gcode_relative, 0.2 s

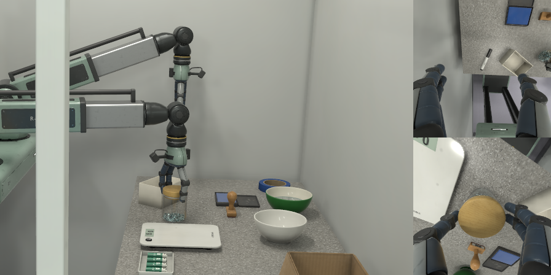R 607 -68 86, 1 0 -100, -50 87 0, 78, tips 0 -48 145, 12 47 146, -12 48 147. L 615 286 290, 0 0 -100, 0 -100 0, 126, tips 0 75 145, 12 -74 147, -12 -74 147. Camera 595 -1936 672, 5 98 -21, 100 -4 5

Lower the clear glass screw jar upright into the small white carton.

T1 G91 G1 X0.0 Y0.0 Z0.0 A0.0 B0.0 C0.0 S63.0
T1 M100 (thumb) 0.0 -5.3 0.1
T1 M100 (index) 0.0 -1.1 0.0
T1 M100 (middle) 0.0 -1.0 0.0
